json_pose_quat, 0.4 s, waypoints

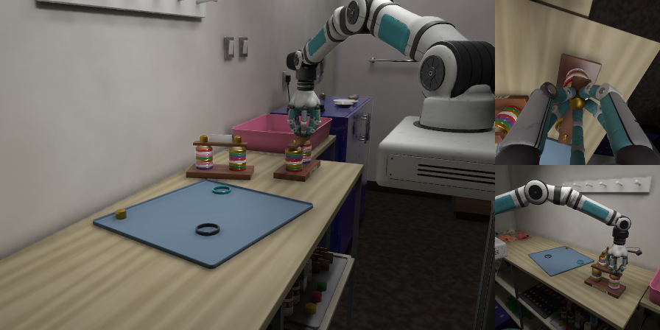R 553 -521 134, 0 0 -100, -81 58 0, 21, tips 0 -19 146, 18 -6 146, 11 15 146, -11 15 146, -18 -6 146. Base. Camera 36 965 443, 43 -86 -27, -89 -45 0
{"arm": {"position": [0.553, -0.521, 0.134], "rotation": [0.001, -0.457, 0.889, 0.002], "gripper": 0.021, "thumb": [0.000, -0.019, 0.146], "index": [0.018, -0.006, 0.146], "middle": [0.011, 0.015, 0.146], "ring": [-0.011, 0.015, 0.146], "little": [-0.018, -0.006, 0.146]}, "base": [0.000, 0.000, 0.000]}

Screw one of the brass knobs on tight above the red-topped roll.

{"arm": {"position": [0.553, -0.520, 0.135], "rotation": [0.001, -0.467, 0.884, 0.003], "gripper": 0.019, "thumb": [0.000, -0.020, 0.146], "index": [0.017, -0.006, 0.146], "middle": [0.011, 0.014, 0.146], "ring": [-0.011, 0.016, 0.146], "little": [-0.018, -0.006, 0.145]}}
